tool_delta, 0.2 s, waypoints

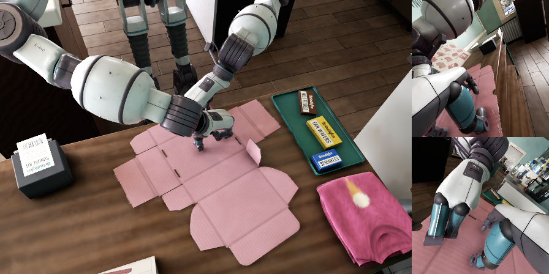R 60 813 520, 1 100 0, 86 -1 51, 46, tips 21 12 153, 21 102 155, 8 54 91. L -5 820 602, -13 98 -15, 65 20 73, 24, tips 24 -28 133, 25 -89 135, 9 -54 93. Base. Camera 835, 4 84 55, 100 -4 0

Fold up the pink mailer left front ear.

R501498517501501500501t500501500i500502500m500500499 L491517466501500500502t501503502i500500500m500500500 B500500500
